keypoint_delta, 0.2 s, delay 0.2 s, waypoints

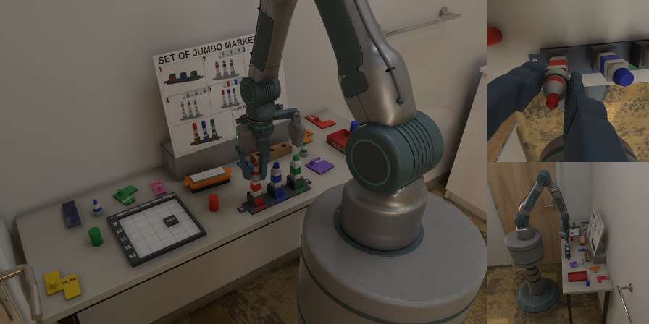R 32 677 923, 0 100 -1, 98 0 18, 27. Base. Camera 784, -1 57 82, 100 2 0

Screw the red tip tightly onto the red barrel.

R498500491509500527487500471 B500499500
